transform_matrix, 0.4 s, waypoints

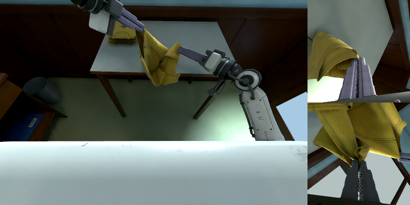R 561 -116 953, 73 67 -13, -43 59 68, 4. L 586 52 1031, 54 -53 -65, 55 -36 75, 2. Base. Head 0 60. Camera 137 0 1256, 50 0 -87, 0 -100 0
right matrix: -0.535 -0.430 0.727 0.561 0.441 0.592 0.675 -0.116 -0.721 0.682 -0.127 0.953; gripper: 0.004
left matrix: 0.631 0.553 0.544 0.586 0.769 -0.357 -0.529 0.052 -0.099 0.752 -0.651 1.031; gripper: 0.002
base: 0.000 0.000 0.000
head: -0.002 1.050

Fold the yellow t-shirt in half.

right matrix: -0.467 -0.587 0.661 0.535 0.234 0.639 0.733 -0.139 -0.852 0.498 -0.161 1.017; gripper: 0.000
left matrix: 0.689 0.566 0.453 0.556 0.710 -0.405 -0.576 0.088 -0.142 0.718 -0.681 1.078; gripper: 0.000
